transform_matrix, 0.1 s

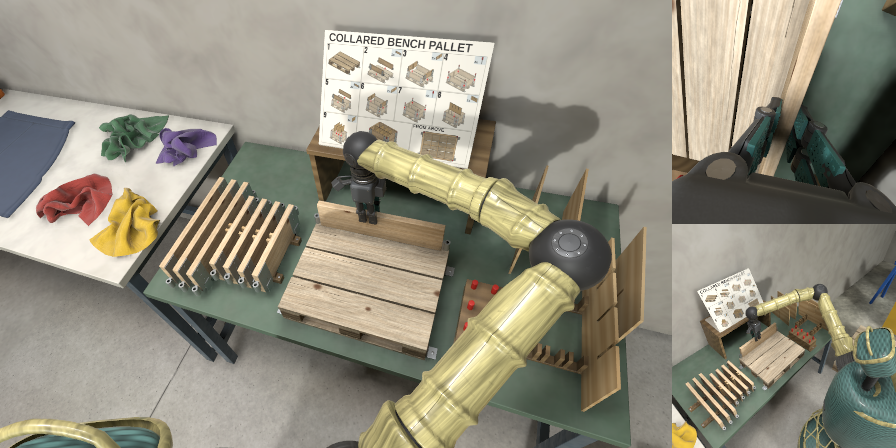R 688 -452 174, -4 -2 -100, 82 -57 -2, 18. Base. Camera 13 -271 1062, 60 -8 -79, -27 -96 -11
matrix: 0.566 0.823 -0.040 0.688 0.823 -0.567 -0.021 -0.452 -0.040 -0.021 -0.999 0.174; gripper: 0.018
base: 0.000 0.000 0.000

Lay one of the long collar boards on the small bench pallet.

matrix: 0.567 0.823 -0.043 0.687 0.823 -0.568 -0.022 -0.452 -0.043 -0.023 -0.999 0.170; gripper: 0.000
